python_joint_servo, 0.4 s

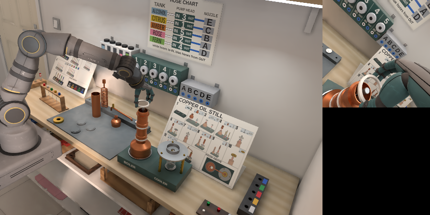R joints 18 19 -32 92 43 49 -59, 458 -292 1081, -1 0 -100, 99 -16 -1, 52, tips 12 4 105, 20 68 105, 5 69 105. Torso joints 572. Base. Camera -276 -867 1590, 73 48 -49, 59 -81 9
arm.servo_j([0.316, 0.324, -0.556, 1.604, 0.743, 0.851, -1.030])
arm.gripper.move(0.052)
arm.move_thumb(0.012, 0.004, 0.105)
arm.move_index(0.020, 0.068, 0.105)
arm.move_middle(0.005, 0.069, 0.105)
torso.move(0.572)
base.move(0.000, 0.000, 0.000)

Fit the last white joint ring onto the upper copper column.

arm.servo_j([0.306, 0.352, -0.572, 1.636, 0.792, 0.807, -1.077])
arm.gripper.move(0.038)
arm.move_thumb(0.012, 0.016, 0.105)
arm.move_index(0.019, 0.061, 0.105)
arm.move_middle(0.005, 0.064, 0.104)
